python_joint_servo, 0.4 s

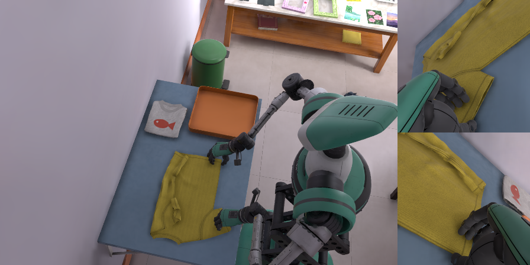R joints 40 58 -78 116 11 -58 78, 416 -180 17, 1 1 -100, 100 1 1, 30, tips 15 24 124, 21 69 125, 4 69 125, -13 69 122, -27 72 109. L joints 55 50 -106 127 -1 -77 101, 325 107 16, 5 1 -100, -100 -1 -5, 30, tips 15 -25 124, 21 -69 126, 4 -69 125, -13 -70 122, -28 -72 109. Torso joints 304. Base. Camera 347 862 1705, 9 -57 -81, -98 -21 4
right.servo_j([0.705, 1.018, -1.355, 2.025, 0.194, -1.014, 1.353])
right.gripper.move(0.030)
right.move_thumb(0.015, 0.024, 0.124)
right.move_index(0.021, 0.069, 0.125)
right.move_middle(0.004, 0.069, 0.125)
right.move_ring(-0.013, 0.069, 0.122)
right.move_little(-0.027, 0.072, 0.109)
left.servo_j([0.953, 0.868, -1.852, 2.211, -0.023, -1.338, 1.758])
left.gripper.move(0.030)
left.move_thumb(0.015, -0.025, 0.124)
left.move_index(0.021, -0.069, 0.126)
left.move_middle(0.004, -0.069, 0.125)
left.move_ring(-0.013, -0.070, 0.122)
left.move_little(-0.028, -0.072, 0.109)
torso.move(0.304)
base.move(0.000, 0.000, 0.000)

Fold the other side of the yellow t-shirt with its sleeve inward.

right.servo_j([0.698, 1.006, -1.357, 2.001, 0.185, -1.001, 1.356])
right.move_thumb(0.015, 0.025, 0.124)
right.move_ring(-0.013, 0.070, 0.122)
right.move_little(-0.027, 0.071, 0.109)
left.servo_j([0.946, 0.864, -1.853, 2.195, -0.027, -1.327, 1.761])
left.move_index(0.021, -0.070, 0.125)
